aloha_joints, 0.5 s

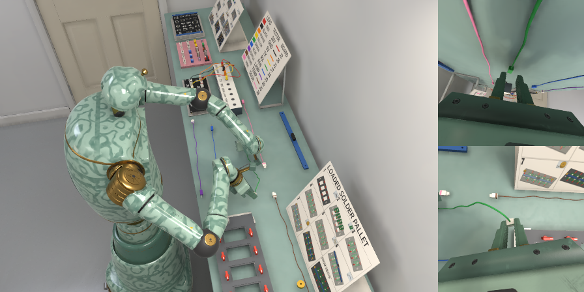R joints 60 37 -69 118 70 -113 91, 500 -153 120, 53 -4 -85, 22 -96 18, 15. L joints 86 -1 -124 50 116 -117 7, 547 196 40, -1 72 -69, -100 -2 -1, 22. Torso joints 344. Base. Camera 259 -1106 1448, 9 68 -73, 98 -18 -5
[1.504, -0.012, -2.167, 0.864, 2.031, -2.049, 0.124, 0.20, 1.050, 0.649, -1.197, 2.062, 1.217, -1.977, 1.588, 0.14, 0.344, 0.000, 0.000, 0.000]

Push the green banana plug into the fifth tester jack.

[1.462, -0.030, -2.134, 0.813, 1.984, -2.081, 0.104, 0.20, 1.038, 0.652, -1.197, 2.071, 1.186, -1.964, 1.606, 0.00, 0.346, 0.000, 0.000, 0.000]
